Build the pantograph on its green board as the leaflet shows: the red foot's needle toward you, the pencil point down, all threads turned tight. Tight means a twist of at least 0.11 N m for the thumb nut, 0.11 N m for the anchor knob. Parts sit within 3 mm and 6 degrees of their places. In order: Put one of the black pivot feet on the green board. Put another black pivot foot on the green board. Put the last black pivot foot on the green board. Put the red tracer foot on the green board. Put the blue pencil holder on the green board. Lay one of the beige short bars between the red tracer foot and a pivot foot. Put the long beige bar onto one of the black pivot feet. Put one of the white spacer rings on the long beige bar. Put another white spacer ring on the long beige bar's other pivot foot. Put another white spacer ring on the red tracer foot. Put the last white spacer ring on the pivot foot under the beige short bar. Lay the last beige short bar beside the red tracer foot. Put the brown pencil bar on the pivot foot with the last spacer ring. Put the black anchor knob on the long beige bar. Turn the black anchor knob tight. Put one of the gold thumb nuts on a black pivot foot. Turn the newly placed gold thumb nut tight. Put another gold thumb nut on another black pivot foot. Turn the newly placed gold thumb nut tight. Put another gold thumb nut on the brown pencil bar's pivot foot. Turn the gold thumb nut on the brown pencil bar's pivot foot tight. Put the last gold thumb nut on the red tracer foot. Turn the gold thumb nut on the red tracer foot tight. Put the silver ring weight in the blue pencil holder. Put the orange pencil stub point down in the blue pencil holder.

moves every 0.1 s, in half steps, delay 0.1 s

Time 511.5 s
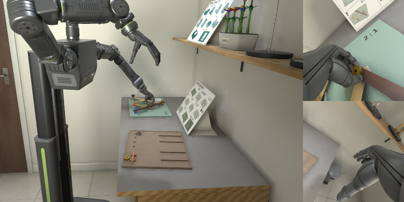C518 R498536475500600500600500490080t513490603i518589604m503590605r489590602l476588586e407499444 L504652701500600500402500479017t513476604i520447605m505446605r492466548l482465543e433552687

hold
L498498499t500490497i499506498m500505498r500499500
L498498499500494500500t500497499i500502499m500502499
L498498499500476500500t500501500i500499500m500499500r500501500
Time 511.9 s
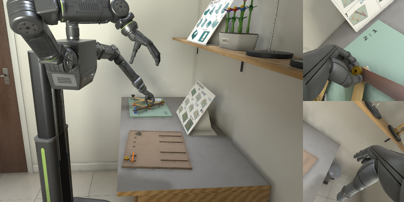C518 R498536475500600500600500490080t513490603i518589604m503590605r489590602l476588586e407499444 L504652701500600500402500479017t513477604i520447605m505446605r492465548l482465543e433552687

L497494498500450500500t500501500i500498500r500501500
L498494499501420498500t500501500i500498500m500498500
L499494497501396498500t500502500i500498500m500498500
L499498497500382500500t500505500i500494500m500495500r500500501l500500501
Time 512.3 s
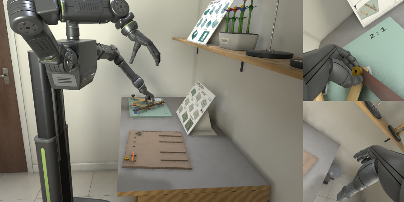C518 R498536475500600500600500490080t513490603i518589604m503590605r489590602l476588586e407499444 L503651701500600500411500454021t513479604i520445605m505444605r492466548l482465543e432552687

L498498496500378500500t500504500m500495500l501502502
L498500496500378500500r500499504l501502503e559532475
L499500497502380501500r500500504l500501502
L499498497501386503500l500500502
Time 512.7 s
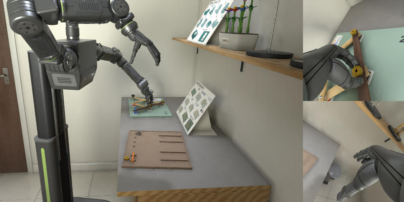C518 R498536475500600500600500490080t513490603i518589604m503590605r489590602l476588586e407499444 L503651701501600500464500407031t513482604i520439605m505439605r492466550l482467545e438557684

L498500499499398502500
L497500498499432502500r500500502l500500501
Ll500500501
L499498497l500500501
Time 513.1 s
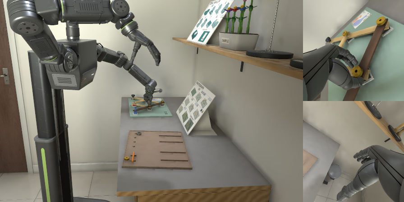C518 R498536475500600500600500490080t513490603i518589604m503590605r489590602l476588586e407499444 L503652701500600500525500403031t513483604i520439605m505439605r492466553l482467547e448563679

Lr500500502l500500501
Ll500500501
Ll500500501
Ll501500502
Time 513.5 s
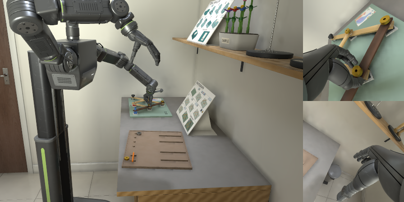C518 R498536475500600500600500490080t513490603i518589604m503590605r489590602l476588586e407499444 L504652701500600500529500404031t513483604i520439605m505439605r492466555l482467549e449563678

hold
L500498500
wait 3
Lt500498500i500503500m500502500
Lt500496500i500505500m500505500
Li500505500
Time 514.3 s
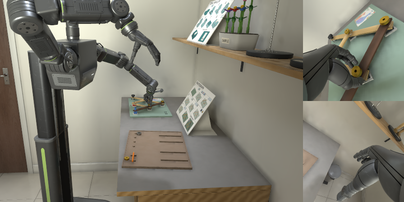C518 R498536475500600500600500490080t513490603i518589604m503590605r489590602l476588586e407499444 L504652701500600500529500404029t513482604i520440605m505440605r492466556l483467550e449563678

Lt500497500i500505500m500505500
Lt500497500i500505500m500505500
L498498499500502500500t500497500i500505500m500505500
Lt500497500i500506500m500499500
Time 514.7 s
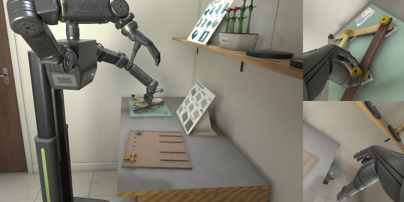C518 R498536475500600500600500490080t513490603i518589604m503590605r489590602l476588586e407499444 L504652701500600500529500404020t513478604i520446606m505445605r492466556l483467550e449563678

L497500498500506500500t500498500i500502500m500501500
L497500498500528500500t500492498i499503498m500504498r500500499l500500499
L497502498500556500500t500490498i499504498m500506498r500500497l500500498
L497500498500584500500t500490497i499505498
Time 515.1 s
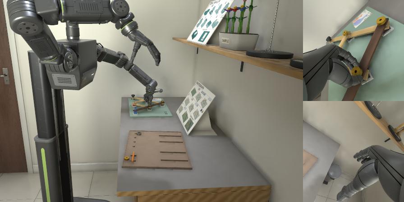C518 R498536475500600500600500490080t513490603i518589604m503590605r489590602l476588586e407499444 L504652701500600500519500402018t513477604i520447605m506446605r492466555l482467550e448563679

L497500498500602500500l500500498
L496500500500610500500t500489497i499506498r500500498l500500498
L496498500501612498500t500488497i498507498m499506498r500500498
L496498500499612497500m499507498r500500498l501500498
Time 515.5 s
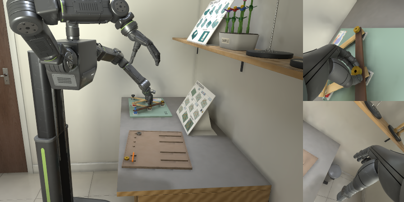C518 R498536475500600500600500490080t513490603i518589604m503590605r489590602l476588586e407499444 L504652701499600500459500409017t513476604i520448605m506446605r492466552l482467547e440558684

L497500498498612499500r500500498
L497500501500606500500r500500498l500500498
L497500501500592500500r499500498l500500498
L497500501500560500500
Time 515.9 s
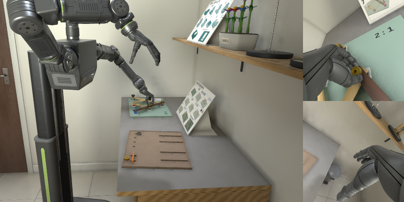C518 R498536475500600500600500490080t513490603i518589604m503590605r489590602l476588586e407499444 L504652700500600501411500454017t514476604i519447605m505446605r492466550l482467545e433553687

L497498501498530499500
Lr500499499l500499499
L497500501
hold
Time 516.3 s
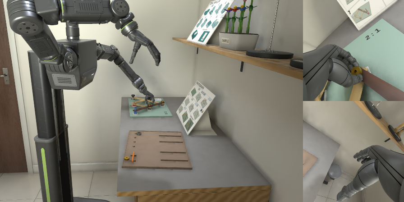C518 R498536475500600500600500490080t513490603i518589604m503590605r489590602l476588586e407499444 L504652701500600500404500472017t514476604i519447605m505447605r492466548l482466544e432553687

Lt499491497i500506498m500505498
Lt500497499i500502499m500502499
L497498501501494498500t500501500i500499500m500499500
L497496501501472498500t500501500i499498500m500498500
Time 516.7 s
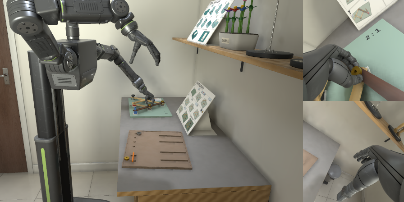C518 R498536475500600500600500490080t513490603i518589604m503590605r489590602l476588586e407499444 L504652701500600500404500472018t514477604i520447605m505446605r492465548l482466543e432553687

L497494501500446500500t500502500i499498500m500498500
L498496499500420500500t500502500i500498500m500498500
L499496497500402500500t500505500i500493500m500494500r500500501l500500501e526512492
L498498496500392500500t499504500i500493500r500500503l500502502
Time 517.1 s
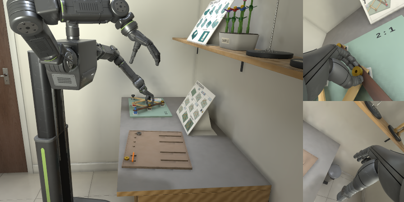C518 R498536475500600500600500490080t513490603i518589604m503590605r489590602l476588586e407499444 L504652701500600500420500440023t514480604i519444605m505443605r492465548l482466543e432553687

L499496497502388501500t499502500i500496500r500501503l500501504
L498498496502386501500r500501505
L499500497502388501500
L498500499500394500500r500499503l500500501
